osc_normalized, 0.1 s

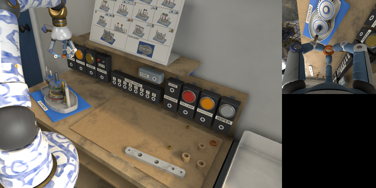R 502 338 243, 0 -1 -100, 96 -29 0, 25, tips 0 -21 132, 17 10 133, -18 10 132. Base. Camera -122 -467 685, 72 43 -55, 54 -84 7

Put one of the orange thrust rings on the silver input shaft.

[-0.036, 0.092, -0.105, 0.000, 0.000, 0.000, 0.86, 0.000, 0.000, 0.000, 0.000, 0.000, 0.000, 0.000, 0.000, 0.000, 0.000, 0.000, 0.000]
